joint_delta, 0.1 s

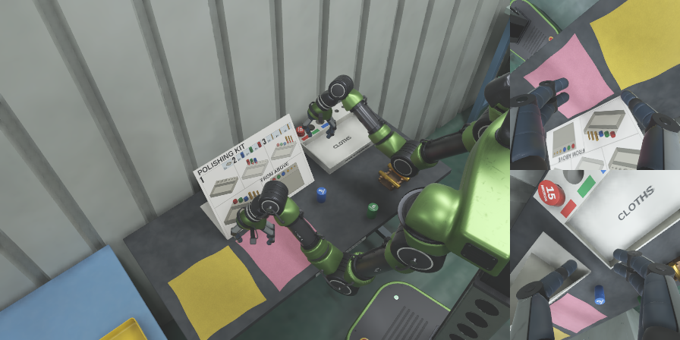R joints 2 29 95 26 -93 149, 651 -185 1007, -3 3 -100, -77 -63 1, 52, tips 0 -35 145, 12 34 146, -12 35 147. L joints 11 19 124 -19 -106 -163, 525 341 1062, 0 0 -100, 77 64 0, 76, tips 0 47 146, 12 -46 147, -12 -46 147. Torso joints 635. Base. Camera -19 817 2321, 45 -43 -78, -76 -65 -8

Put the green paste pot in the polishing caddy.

R482425637539417500501t500500500i500500500m500501500 L500500500500500500501t500500500i500500500m500500500 B500500500
